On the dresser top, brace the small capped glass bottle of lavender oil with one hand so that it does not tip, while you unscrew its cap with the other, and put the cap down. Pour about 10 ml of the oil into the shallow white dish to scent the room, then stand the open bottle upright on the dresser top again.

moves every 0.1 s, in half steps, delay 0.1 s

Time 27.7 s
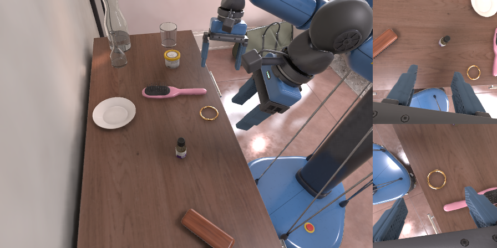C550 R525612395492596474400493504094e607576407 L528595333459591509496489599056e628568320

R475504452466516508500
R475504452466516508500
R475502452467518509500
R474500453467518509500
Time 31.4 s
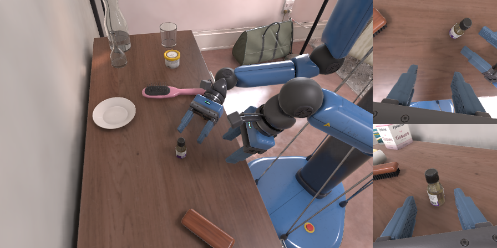C550 R503648356448534422417500556062e612610407 L529630334459591509496488599056e628603320

hold
hold
hold
R494506494
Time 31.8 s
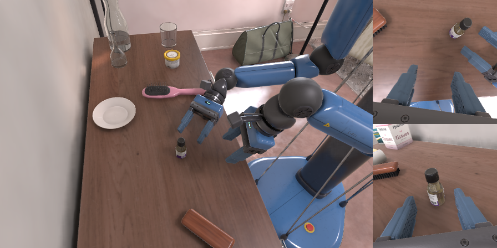C550 R503648356448534422417500556062e612610407 L529630334459591509496488599056e628603320

R488512485
R484522474
R479528467
R476526464
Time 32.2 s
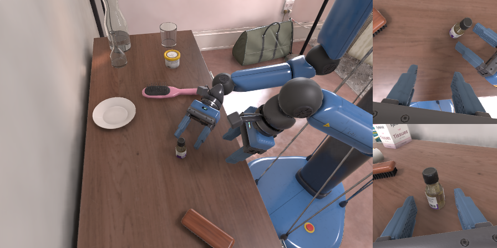C550 R500652352448534422417500556062e609611407 L529630334459591509496489599056e628603320

R478520468
R482512476
R488506482
R495502489
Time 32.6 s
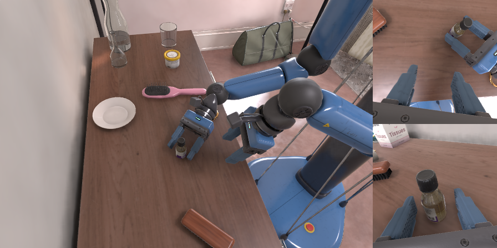C550 R495656345448534422417500556062e601611406 L529631334459591509496489599056e628603320

hold
hold
R501498503500500500460
R499500502500500500460
R500500500500500500460
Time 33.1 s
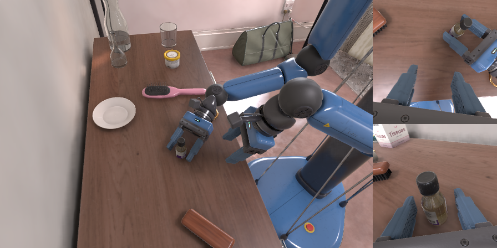C550 R495656345448534422417500556062e600611406 L529631334459591509496488599056e628603320

hold
R500500500500500500460
R500500500500500500460
R500500500500500500469
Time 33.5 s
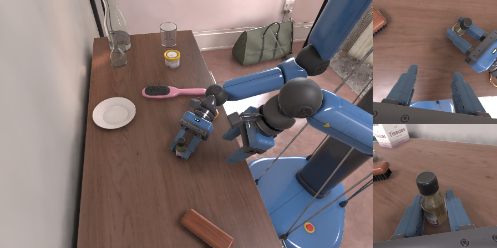C550 R495656345448534422417500556031e600611406 L529631334459591509496488599056e628603320

hold
hold
hold
hold
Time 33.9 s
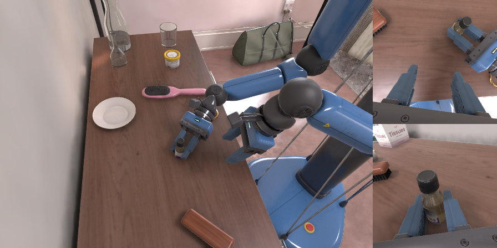C550 R495656345448534422417500556031e600611406 L529631334459591509496488599056e628603320

hold
R512490501
R526484501 L499500502
R549484499 L496502507499500494500
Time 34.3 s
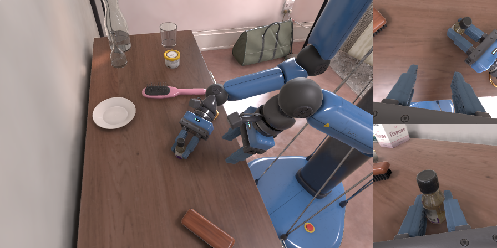C550 R496655345448534422417500556031e601611406 L529631334459591509496488599056e628603320

R569490501 L490504518498500489500
R575498500 L481508531496500481500
R568506500 L472512541495500472500
R546514500 L469514546492500468500
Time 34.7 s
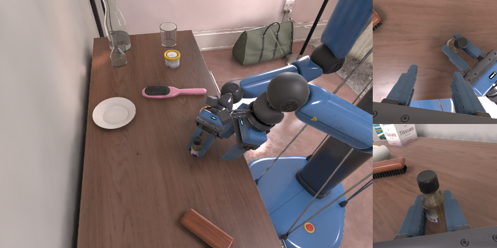C550 R510653345448535422417500556031e615610409 L526632337467594507495490599056e621600322

R524518500 L471512543491500470500
R509512501 L478508533494500477500
L488504521497500486500
L496502509499500494500
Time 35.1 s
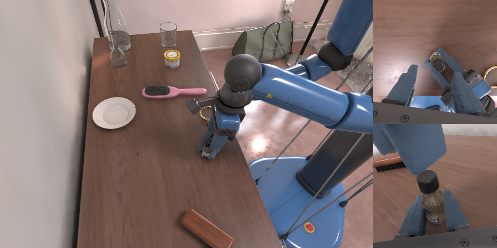C550 R516656345448534422417500556031e620609411 L520635346489599502494497600056e604588329

hold
hold
L500500500
L499502502501500498500
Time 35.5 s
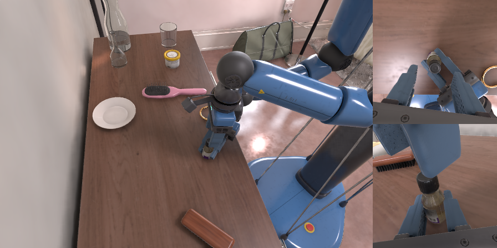C550 R516656345448534422417500556031e620609411 L519635348491600502494498600056e602586330

L497510501499500494500
L496520499497500491500
L496530499498500489500
L496534499498500492460
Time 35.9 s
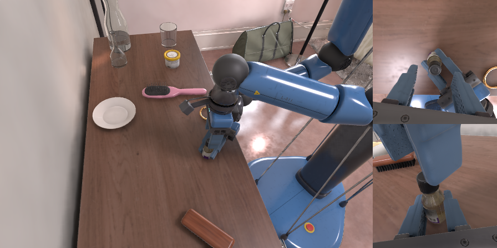C550 R516656345448534422417500556030e620609411 L519637348495600501494499600056e600583330

L498530499499500494460
L500524500499500497460
L500514500
L500504500500500500460
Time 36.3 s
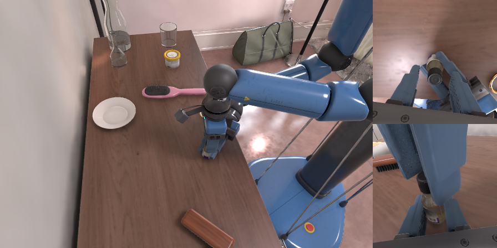C550 R516656345448534422417500556030e620609411 L518644348500600500494500600042e596579331

L500500500500500500472
hold
hold
hold
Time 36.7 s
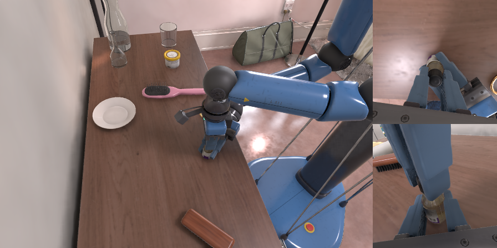C550 R516656345448534422417500556030e620609411 L518645348500600500494500600023e596579331

L500500500
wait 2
L500500500500484500500
L500500500500466500500
L500500500500448500500
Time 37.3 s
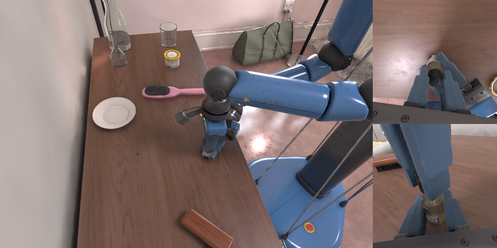C550 R516656345448534422417500555030e620609411 L518645348500600500489500599023e596579331

L500500500500430500500
L500500500500414500500
L500500500500402500500
L500500500500400500500
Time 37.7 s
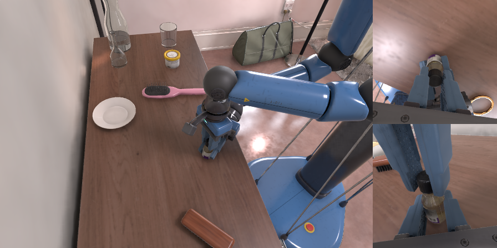C550 R516656345448534422417500555030e620609411 L518645348500600500441500581023e596579331

L500500500500400500500
L500500500500398500500
L500500500500398500500
L500500500498398499500
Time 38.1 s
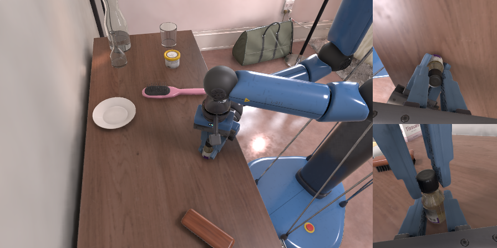C550 R516656345448534422417500555030e620609411 L518644348500600500401500516023e596580331

L500500500498398499500
L500500500500400500500
L500500500500398500500
L500500500500398500500
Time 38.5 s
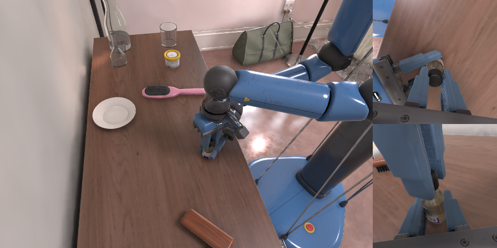C550 R516656345448534422417500556030e620609411 L518644348500600500418500442023e596579331

L500500500500400500500
L500500500500400500500
L500500500500398500500
L500500500501398498500
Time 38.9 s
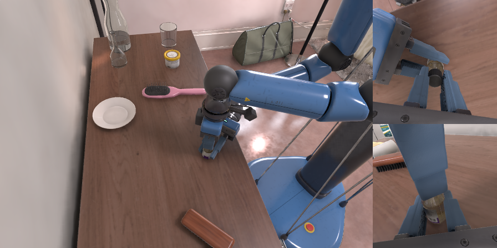C550 R516656345448534422417500556030e620609411 L518644348500600500482500402023e596580331

L500500500501398498500
L500500500500398500500
L500500500500400500500
L500500500500400500500
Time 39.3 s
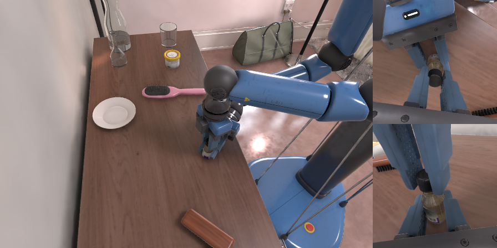C550 R516656345448534422417500555030e620609411 L518644348500600500557500418023e596580331

L500500500500398500500
L500500500500398500500
L500500500500398500500
L500500500500398500500
